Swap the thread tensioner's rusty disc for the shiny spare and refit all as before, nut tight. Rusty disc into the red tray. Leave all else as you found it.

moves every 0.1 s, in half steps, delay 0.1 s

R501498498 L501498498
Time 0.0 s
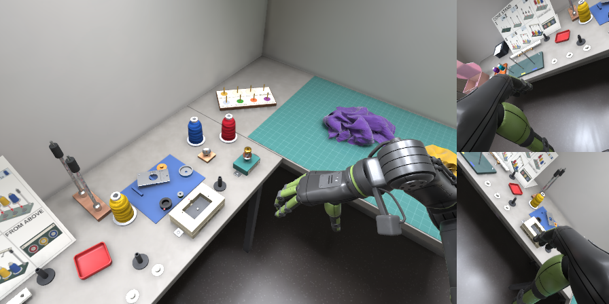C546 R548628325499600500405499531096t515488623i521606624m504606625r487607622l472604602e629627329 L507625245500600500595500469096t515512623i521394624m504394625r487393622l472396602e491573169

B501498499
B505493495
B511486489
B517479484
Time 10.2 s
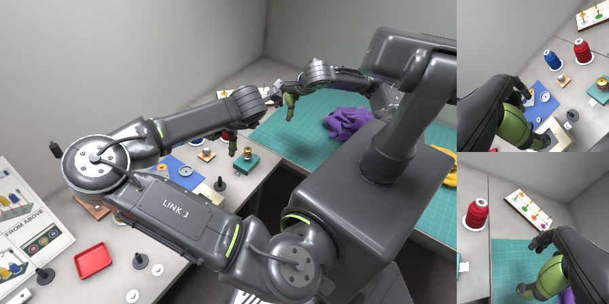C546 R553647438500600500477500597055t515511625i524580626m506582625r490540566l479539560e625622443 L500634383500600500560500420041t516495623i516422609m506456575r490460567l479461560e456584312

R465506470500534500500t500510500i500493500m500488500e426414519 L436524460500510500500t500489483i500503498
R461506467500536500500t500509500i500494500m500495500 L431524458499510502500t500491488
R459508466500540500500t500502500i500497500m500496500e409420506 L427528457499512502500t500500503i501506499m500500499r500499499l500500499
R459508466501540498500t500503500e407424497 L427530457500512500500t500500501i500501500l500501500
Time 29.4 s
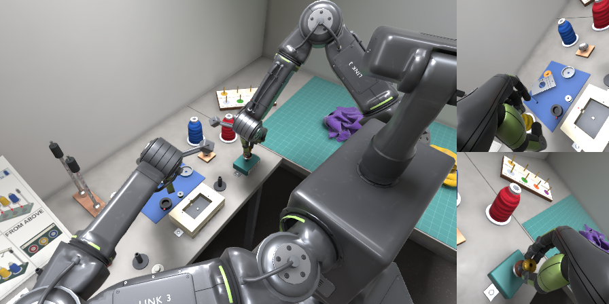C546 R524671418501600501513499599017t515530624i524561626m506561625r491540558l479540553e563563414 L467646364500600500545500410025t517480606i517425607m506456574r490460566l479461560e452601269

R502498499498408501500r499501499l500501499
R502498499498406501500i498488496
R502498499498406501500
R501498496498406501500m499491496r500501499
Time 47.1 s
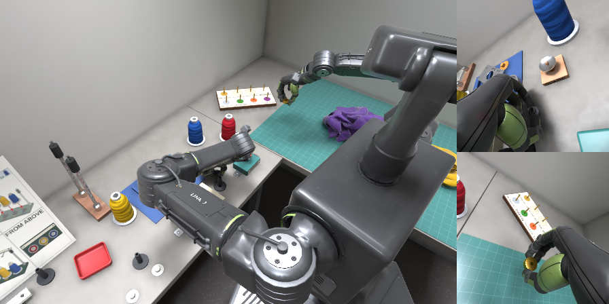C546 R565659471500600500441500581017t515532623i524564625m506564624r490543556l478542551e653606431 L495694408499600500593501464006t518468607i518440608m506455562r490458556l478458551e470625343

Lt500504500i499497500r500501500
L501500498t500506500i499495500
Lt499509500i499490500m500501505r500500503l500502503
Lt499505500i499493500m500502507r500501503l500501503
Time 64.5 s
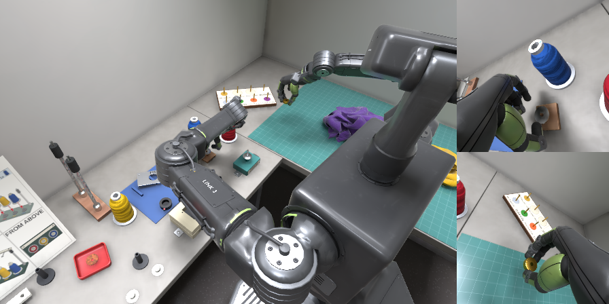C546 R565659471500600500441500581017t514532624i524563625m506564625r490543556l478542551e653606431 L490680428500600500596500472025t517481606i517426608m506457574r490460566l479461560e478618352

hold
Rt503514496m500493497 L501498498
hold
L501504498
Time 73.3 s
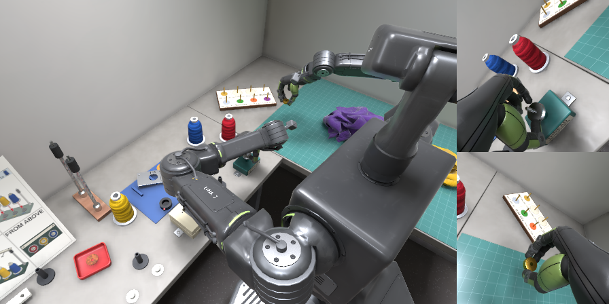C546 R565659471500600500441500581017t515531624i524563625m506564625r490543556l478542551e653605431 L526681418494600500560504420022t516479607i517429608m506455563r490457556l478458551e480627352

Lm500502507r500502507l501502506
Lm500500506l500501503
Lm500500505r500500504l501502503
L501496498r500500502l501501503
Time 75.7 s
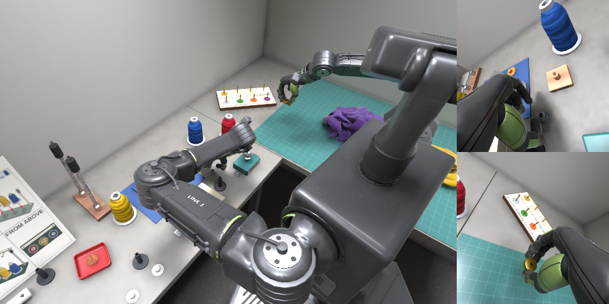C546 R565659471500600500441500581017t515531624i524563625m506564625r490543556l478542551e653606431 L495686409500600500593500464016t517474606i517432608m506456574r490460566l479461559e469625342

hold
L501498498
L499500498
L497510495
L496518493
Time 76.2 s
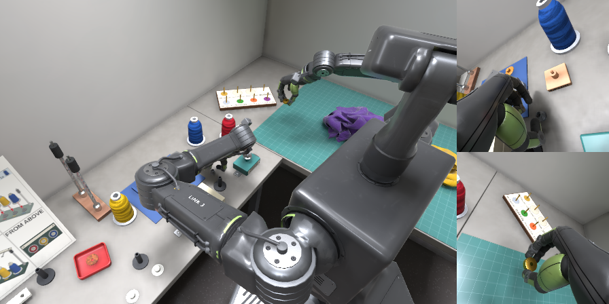C546 R565659471500600500441500581017t515531624i524563625m506564625r490543556l478542551e653606431 L496687409500600500593500464016t517474606i517432608m506456574r490460566l479461559e469625342

L498522493
L499522496
L501520496
L501518498
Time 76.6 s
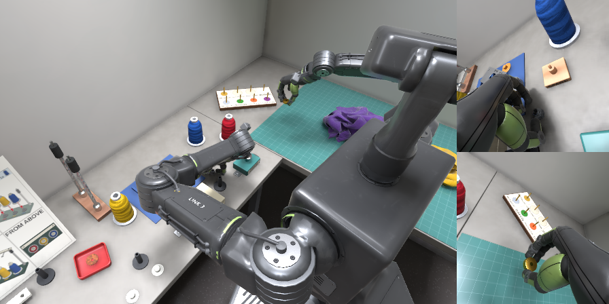C546 R565659471500600500441500581017t515531624i524563625m506564625r490543556l478542551e653606431 L495692408500600500593500464016t517474606i517432608m506456574r490460566l479461559e469628341

L501510498
hold
hold
Lt500495500i500505500
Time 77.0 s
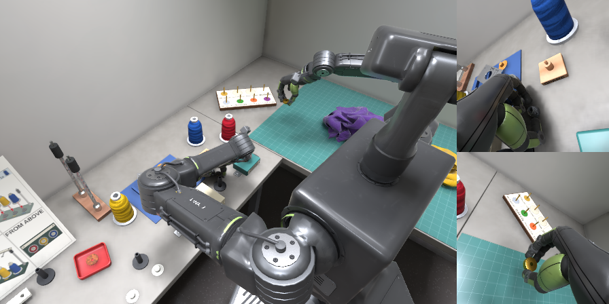C546 R565659471500600500441500581017t515531624i524563625m506564625r490543556l478542551e653606431 L495694408500600500593500464016t517474606i517432608m506456574r490460566l479461559e469629341

hold
Li501505500
Li501505500
Lt501499500i501505500
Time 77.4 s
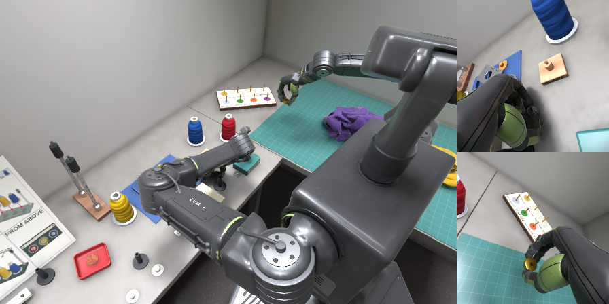C546 R565659471500600500441500581017t515531624i524563625m506564625r490543556l478542551e653606431 L495694408500600500593500464008t517470606i518437608m506456574r490460566l479461559e469629341

Lt500498500i500505500
Lt500497500i500505500
Lt500499499i500502498
Lt501497498i501504497m500500498r500500498l500499498
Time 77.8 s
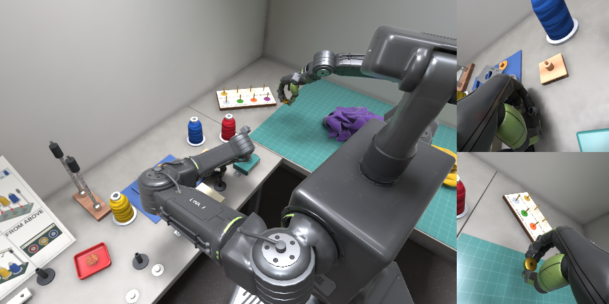C546 R565659471500600500441500581017t515531624i524563625m506564625r490543556l478542551e653606431 L495694408500600500593500464006t517469607i518441609m506456574r490460566l479461559e469629341

Lt501495497i501505496m500500497r500500497l501500497
Lm500500497l501499497
Li501507497m500500497r500500497l501499497
Lm500500497r500500497
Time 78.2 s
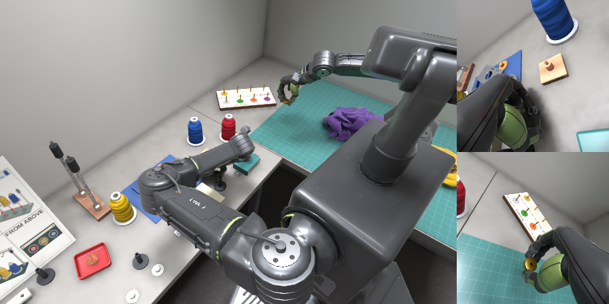C546 R565659471500600500441500581017t515531624i524563625m506564625r490543556l478542551e653606431 L495694408500600500593500464005t518468606i518440608m507456570r490460563l479460556e469629341

Lm500500497l500500498
Lm500500497r500500497l500500498
hold
Lt499495497m500500497r500499497l500499498
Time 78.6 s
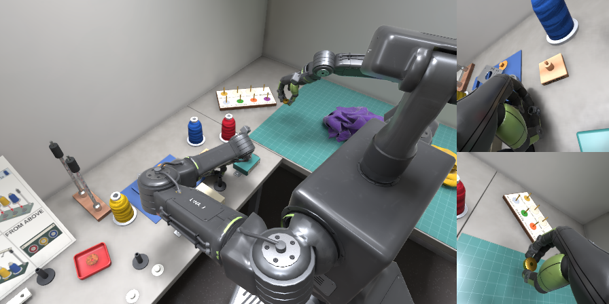C546 R565659471500600500441500581017t515531624i524563625m506564625r490543556l478542551e653606431 L495694408500600500593500464005t518468607i518440608m507456567r490460559l479460553e469629341

L501500498
Lm500500497l500499498
Lm500499498r499499499
hold
hold
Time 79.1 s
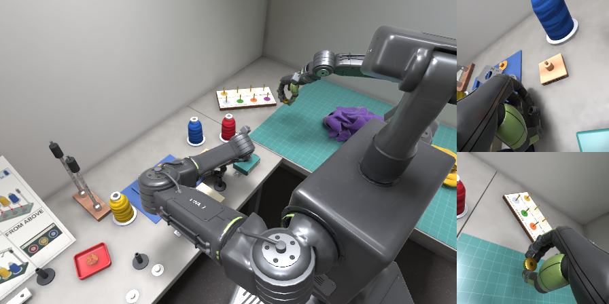C546 R565659471500600500441500581017t515531624i524563625m506564625r490543556l478542551e653606431 L495694408499600500593500464005t518468607i518440608m507455563r490458557l478459551e469629341

L501482498r500499499
L501460498
L499432498
L501414498
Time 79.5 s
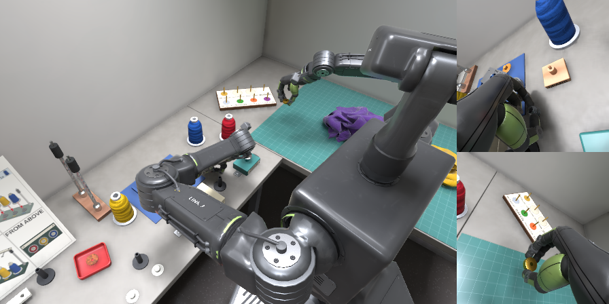C546 R565659471500600499441500581017t515531624i524563625m506564625r490543556l478542551e653606431 L495686408500600500593500464005t517468607i518440608m507455563r490457556l478459551e468624341

Rt502515495i499493498m500495499 L506404502e496458505
L515410504501502498500e503452511
L527434507501510498500e506444514
L539456511500522500500e512454518
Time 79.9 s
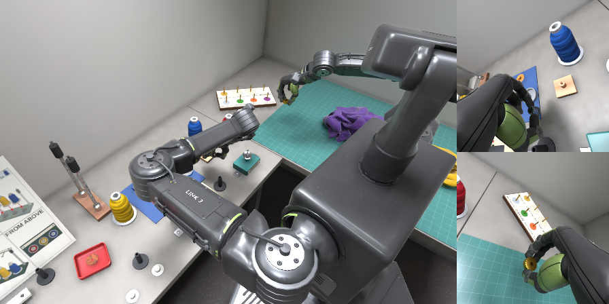C546 R565659471500600499441500581017t515532624i524564625m506564626r490543556l478542551e653605431 L499669409500600500592500461005t517468607i518440608m507455563r490457556l478459551e468614343

L552476514500532500500
L560488516500536500500
L566492518500536500500
L569498519500534500500
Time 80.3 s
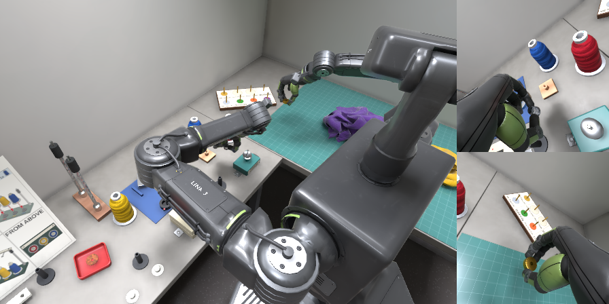C546 R565659471500600500441500581017t515532624i524564625m506565626r490543556l478542551e653606431 L509666413500600500582500442005t517468607i518440608m507455563r490457556l478459551e471610346

L571504520501534498500
L569506519501534498500
L550512514502528501500
L527514507502518501500
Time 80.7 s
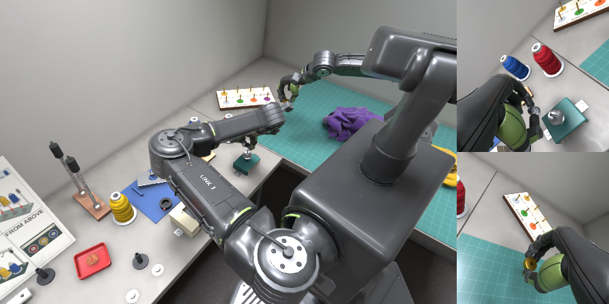C546 R565659471500600500441500581017t515532624i524564625m506565626r490543556l478542551e653606431 L524667417500600499565500424005t517468607i518440608m507455563r490457556l478459551e476610351

L510510501501508498500
Rt502514496m500493497
hold
hold
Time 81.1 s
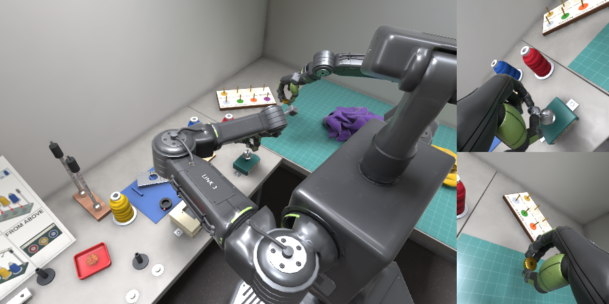C546 R565659471500600500441500581017t515532624i524564625m507564625r490543556l478542551e653606431 L526669418500600500560500420005t517468606i518440608m507455563r490457556l478459551e478611352

hold
hold
L499508496
L497520495
L497522495
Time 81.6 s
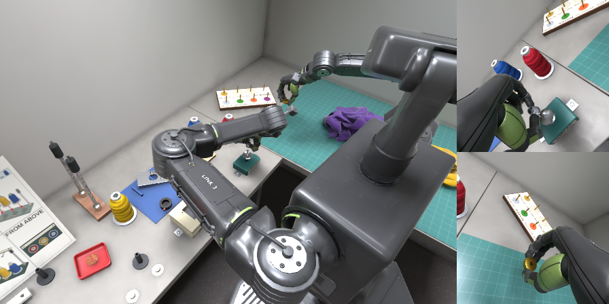C546 R565659471500600500441500581017t516532624i524564625m507564625r490543556l478542551e653606431 L526670418500600500560500420005t517468606i518440608m507455563r490457556l478459551e478612352

L499520498
L501518498
L501518498
L501518496
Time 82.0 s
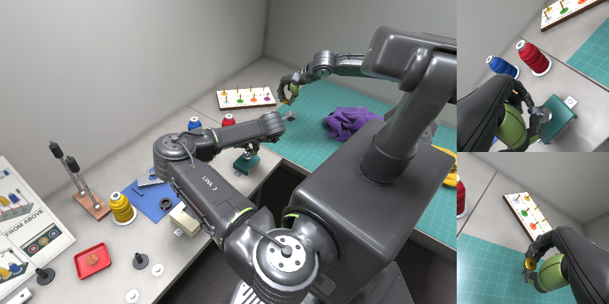C546 R565659471500600500441500581017t516532624i524564625m507564625r490543556l478542551e653606431 L526675418500600500560500420005t517468607i518440608m507455563r490457556l478459551e478615352

L501518496
L501516498
L501514498
L501508498
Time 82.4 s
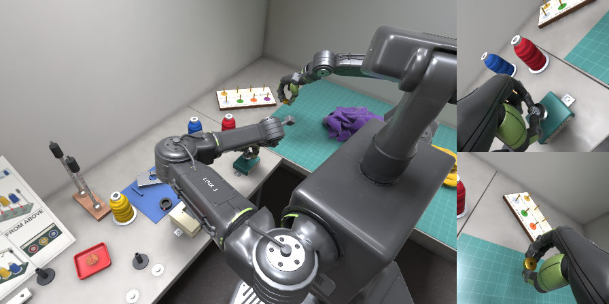C546 R565659471500600500441500581017t516532624i524564625m507564625r490543556l478542551e653606431 L526679418500600500560500420005t517468606i518440608m507455563r490457556l478459551e478617353

hold
hold
hold
Lt499497498i501506497
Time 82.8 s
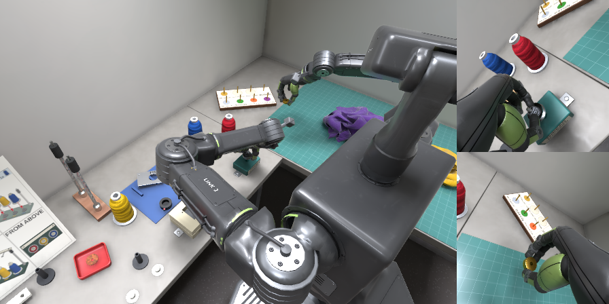C546 R565659471500600500441500581017t516532624i524564625m507564625r490543556l478542551e653606431 L526680418500600500560500420005t517468607i518440608m507455563r490457556l478459551e478617353

Lt500499499i501502499
Lt500501500i500499500
Lt500504500i499497500
Lt500506500i499495500
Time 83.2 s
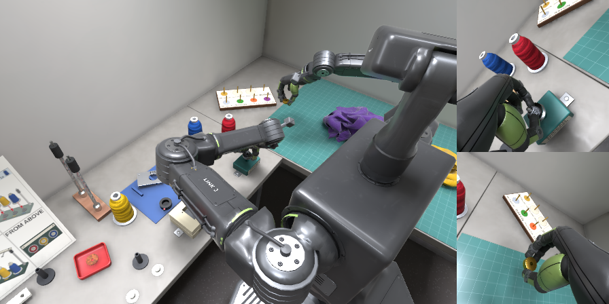C546 R565659471500600499441500581017t516532624i524564625m507564625r490543556l478542551e653606431 L526680418500600500560500420007t517469606i518439608m507455563r490457556l478459551e478617353

Li499493500m500501505r500500503l500500503
Lt500501500i499496500m500500506r500501504l500501503
Li500497499m500500506r500502507l501502506
Lm500500506l500501504
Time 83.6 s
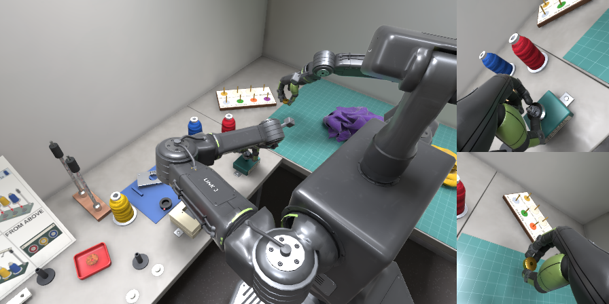C546 R565659471500600500441500581017t516532624i524564625m507564625r490543556l478542551e653606431 L526680418500600500560500420014t517473606i517433608m507455569r490459561l478460554e478617353

Li500500499r500499503l500500503
L499496498i500501500m500501504r500500502l500500502
L499484498r500500502
L499470498
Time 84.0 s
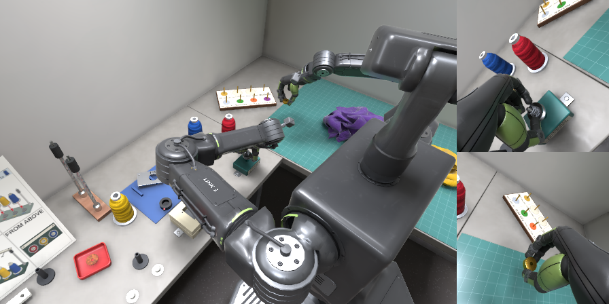C546 R565659471500600499441500581017t516532624i524564625m507564625r490543556l478542551e653606431 L526679418500600500560500420013t517472606i517433607m507456574r490459565l478460558e478616352

L501460498r500501501l500500501e498488499
L501454498
L497438495
R497498495 L491424489
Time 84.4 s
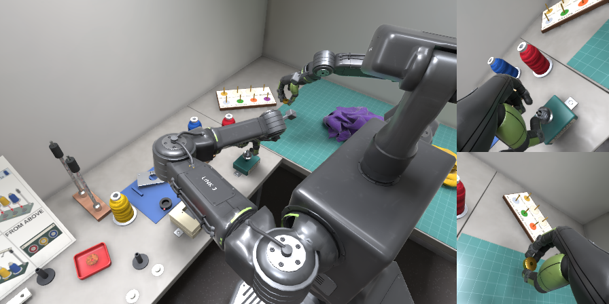C546 R565659471500600499441500581017t516532624i524564625m507564625r490543556l478542551e653605431 L526669418500600500560500420012t517472606i517434607m507457574r490460566l478460559e477612352

R488498482500492500500 L471426471502504501500
R477498465500484500500 L449440451500506500500
R461496446500474500500 L431458435500506500500
R448496432500466500500 L424474429500506500500
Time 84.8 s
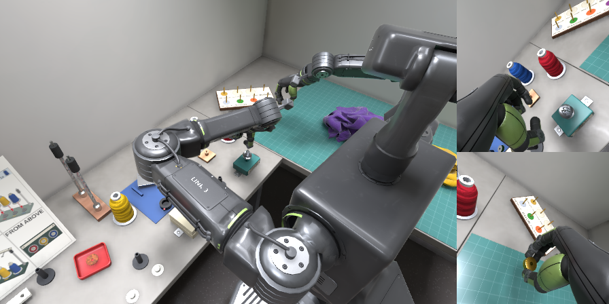C546 R560659465500600499432500574017t516532624i524564625m507564625r490543556l478542551e651605432 L516657409500600500558500418012t517472606i517434607m507457574r490460566l478460559e467604342

R443498426500462500500 L423480427500506500500
R444500425500462500500 L424482428500508500500
R446500425500462500500 L426482428499508502500
R445500427499462502500e459482520 L426484428498506501500
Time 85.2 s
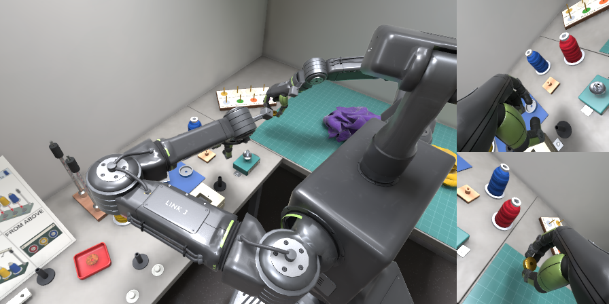C546 R548659449501600500415501552017t516532624i524564625m507564625r490543556l478542551e645603436 L500653394500600501553501415012t517472606i517434607m507457574r490460566l478460559e454602320

R446498425499462502500e453478520 L424484428498506499500
R444498425500462500500 L423484427500506500500
R444500425500462500500 L424482428500508500500
R444500425498462501500 L424482429500508500500
